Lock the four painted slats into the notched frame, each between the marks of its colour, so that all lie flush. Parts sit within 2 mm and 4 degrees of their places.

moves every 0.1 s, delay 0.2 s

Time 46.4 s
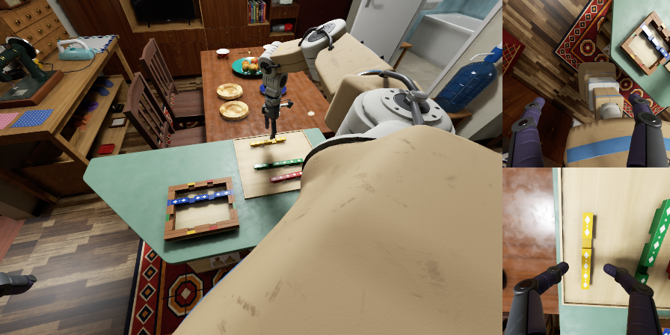C552 R518631404500600500523501403053t500465646i500535646e541536360 L428553237500600500556500583126t500575646i500426647e415476182 E445552

hold
R499498497
hold
R500498497
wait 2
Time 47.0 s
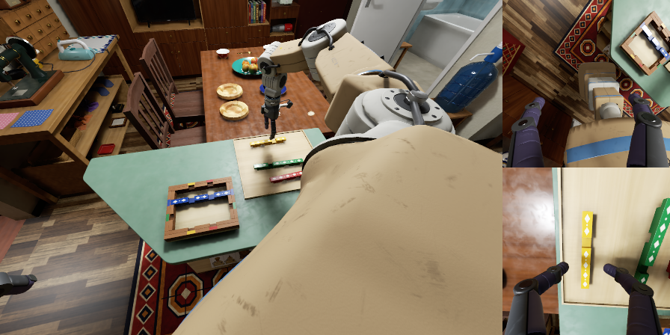C552 R518631404500600500523501403053t500465646i500535646e541536360 L428553237500600500556500583126t500575646i500426647e415476182 E445552

R501503499500499500500t500504500i500495500
R501509499
R500515499t500504500i500495500
R500519499500500500500t500504500i500495500
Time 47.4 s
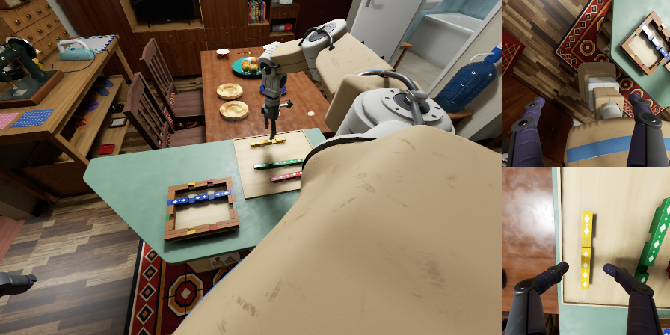C552 R518633404500600500524500403050t500467646i500533647e540537360 L428553237500600500556500583126t500575646i500426647e415476182 E445552

R501521498t500504500i500495500
R501520498t500504500i500495500
R500514498500500500500t500504500i500495500
R500508498t500504500i500495500
